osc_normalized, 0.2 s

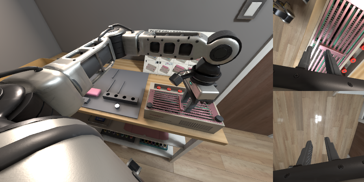R 399 -480 1091, 0 -1 -100, 77 64 0, 31. L 396 33 940, 1 -1 -100, 82 57 1, 32. Base. Head 37 44. Camera 105 50 1224, 57 44 -69, 61 -79 0

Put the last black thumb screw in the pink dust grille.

[0.000, 0.000, 0.000, 0.000, 0.000, 0.000, 0.44, -0.108, 0.317, -0.002, -0.007, 0.005, 0.125, 0.42, 0.000, 0.000, 0.000, 0.000, 0.000]
